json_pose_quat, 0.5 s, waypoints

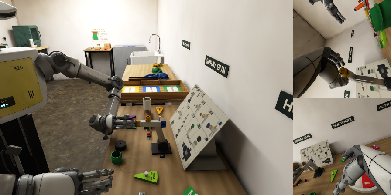R 616 -61 199, -8 84 -53, 97 18 13, 104, tips 9 -10 133, 25 112 135, 6 113 135, -11 113 131. L 545 270 160, 86 51 3, -42 74 -53, 42, tips 14 -22 134, 25 -78 135, 6 -81 135, -11 -45 65. Base. Camera 938 -295 596, -45 80 -40, 87 49 -1
{"right": {"position": [0.616, -0.061, 0.199], "rotation": [0.331, -0.535, -0.693, -0.351], "gripper": 0.104, "thumb": [0.009, -0.010, 0.133], "index": [0.025, 0.112, 0.135], "middle": [0.006, 0.113, 0.135], "ring": [-0.011, 0.113, 0.131]}, "left": {"position": [0.545, 0.270, 0.160], "rotation": [0.719, -0.363, 0.592, -0.007], "gripper": 0.042, "thumb": [0.014, -0.022, 0.134], "index": [0.025, -0.078, 0.135], "middle": [0.006, -0.081, 0.135], "ring": [-0.011, -0.045, 0.065]}, "base": [0.000, 0.000, 0.000]}

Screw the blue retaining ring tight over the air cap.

{"right": {"position": [0.616, -0.061, 0.200], "middle": [0.007, 0.113, 0.135]}, "left": {"position": [0.517, 0.255, 0.160], "rotation": [0.719, -0.365, 0.592, -0.009], "gripper": 0.047, "thumb": [0.013, -0.018, 0.134], "index": [0.025, -0.084, 0.135], "middle": [0.006, -0.084, 0.135], "ring": [-0.011, -0.044, 0.071]}}
